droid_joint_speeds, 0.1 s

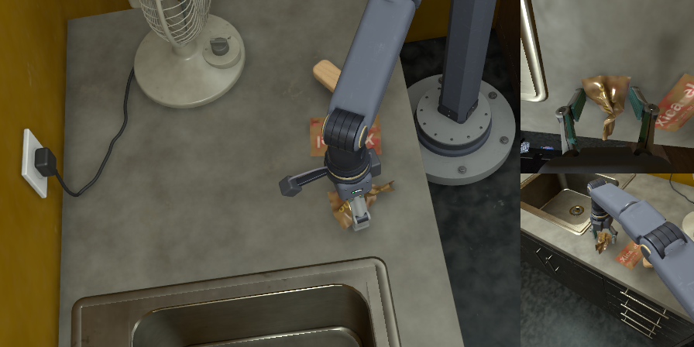R joints -20 73 -10 33 9 75 47, 691 187 9, 0 0 -100, -54 -84 0, 71. Camera 1110 552 1171, -28 -39 -88, -63 76 -14

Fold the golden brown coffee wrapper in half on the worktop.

[0.00, -0.02, 0.00, 0.01, 0.00, 0.01, 0.00, 0.32]
